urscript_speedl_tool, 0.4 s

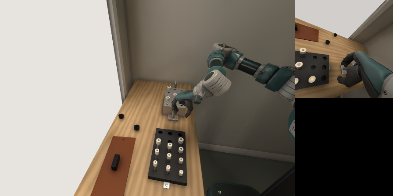R 154 443 490, 0 100 1, -75 0 66, 37, tips 15 20 124, 24 73 126, 6 73 125, -10 40 66, -22 39 59. Base. Camera 1439, -1 59 81, 100 1 0

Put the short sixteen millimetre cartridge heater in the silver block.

speedl(in_tool([0.136, -0.108, 0.089, 0.00, 0.01, -0.19]), a=5)
rq_move(156)
set_thumb([0.000, 0.000, 0.000])
set_index([0.000, 0.000, 0.000])
set_middle([0.000, 0.000, 0.000])
set_ring([0.000, 0.000, 0.000])
set_little([0.000, 0.000, 0.000])
set_base([0.000, 0.000, 0.000])
